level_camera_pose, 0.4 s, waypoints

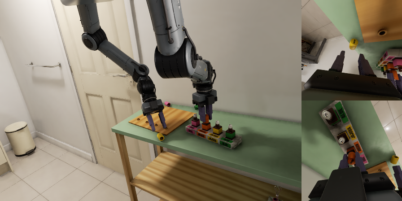R 182 452 878, 0 100 0, -91 0 -41, 24. L -31 475 891, 19 77 -61, 95 1 31, 43. Base. Camera 538, -5 36 93, 99 14 0
R545613470500600500409500459024 L492619473519577439595501531043 B500500500

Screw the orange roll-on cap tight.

R545613470500600500409500459038
